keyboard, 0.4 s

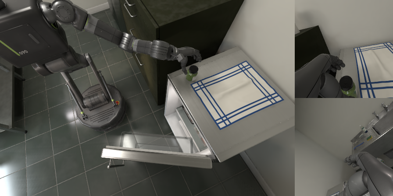R -550 216 148, 98 6 21, 20 7 -98, 96, tips 15 -12 123, 21 106 124, 4 106 125, -13 107 122, -28 104 102. L 185 592 444, 43 88 -19, -73 22 -65, 80, tips 15 1 124, 21 -94 126, 4 -94 125, -12 -95 121, -28 -95 107. Camera 1587, -7 91 42, 100 8 0

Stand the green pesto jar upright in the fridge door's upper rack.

R> w1 L> d8 w21 q1 x1
